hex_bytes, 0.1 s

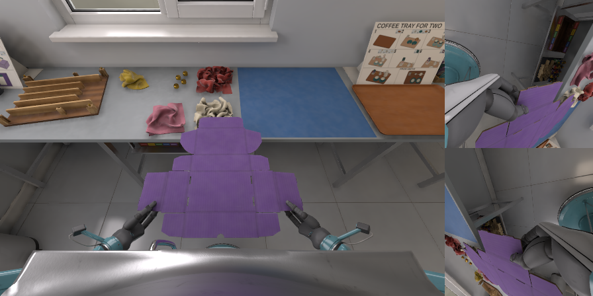R 213 580 168, -62 -12 77, 0 99 15, 0, tips 17 41 124, 21 54 125, 6 51 125. L -219 581 165, 61 -12 78, 0 -99 -15, 0, tips 18 -41 124, 24 -53 124, 6 -52 125. Base. Head 0 56. Camera 1426, 0 83 56, 100 0 0

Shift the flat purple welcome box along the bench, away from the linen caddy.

800800800800800800FFF800800800800800800800800800800800800800800800FFF8008008008008008008008008008D76A3800800800
